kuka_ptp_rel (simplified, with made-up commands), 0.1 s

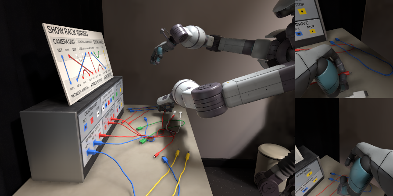R joints 128 62 -89 115 53 -96 128, 775 -349 1142, 45 16 -88, 35 -94 0, 21, tips 24 29 134, 25 87 135, 9 54 92. L joints 99 3 -94 86 34 -56 99, 693 -371 816, -7 -45 -89, -99 15 1, 0, tips 24 -42 133, 28 -68 136, 9 -55 79. Torso joints 423. Base. Camera 697 960 1275, 8 -96 -26, -100 -8 -1

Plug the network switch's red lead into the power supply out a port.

R: PTP_REL {A1 0.08, A2 -0.03, A3 0.04, A4 -0.02, A5 0.04, A6 -0.06, A7 -0.03}
R: GRIP(21.3)
L: PTP_REL {A1 1.55, A2 1.13, A3 0.77, A4 1.07, A5 1.86, A6 -0.44, A7 -0.90}
